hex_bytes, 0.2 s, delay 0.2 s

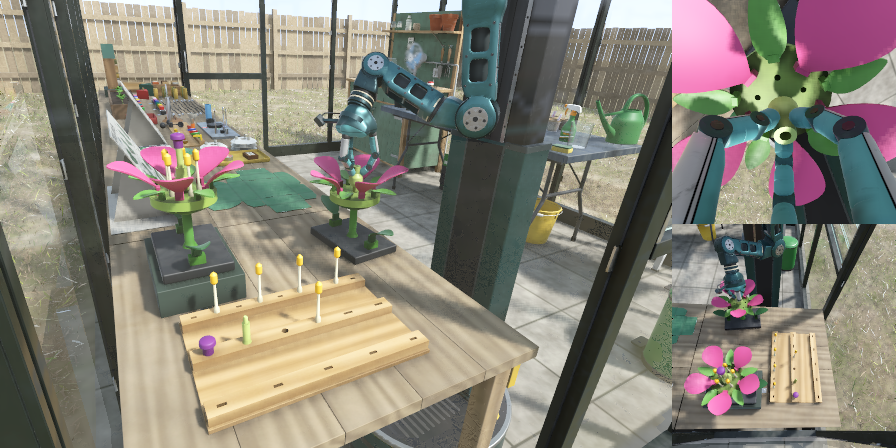R 62 300 1005, 4 100 5, 64 -7 77, 14, tips 0 -14 151, 13 7 152, -15 9 152. Base. Camera 509, 2 41 91, 100 -4 0

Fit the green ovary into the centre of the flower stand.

7FD806829800800800FFF800800800800800800800800800800800800
